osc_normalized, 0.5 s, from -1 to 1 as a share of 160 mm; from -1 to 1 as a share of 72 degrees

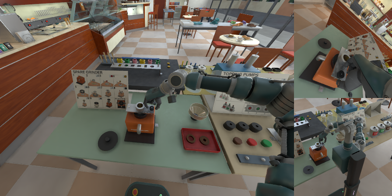R 482 13 202, -1 -1 -100, 11 99 -1, 22, tips 15 21 125, 15 72 125, 6 43 74, -10 40 66, -21 39 60. Base. Head 6 46. Camera 134 4 636, 69 7 -72, 10 -99 0

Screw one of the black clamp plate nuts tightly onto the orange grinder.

[0.002, 0.005, -0.004, 0.006, 0.004, 0.767, 0.55, 0.000, 0.000, 0.000, 0.000, 0.000, 0.000, 0.000, 0.000, 0.000, 0.000, 0.000, 0.000, 0.000, 0.000, 0.000, 0.000, 0.000, 0.000, 0.000, 0.000]
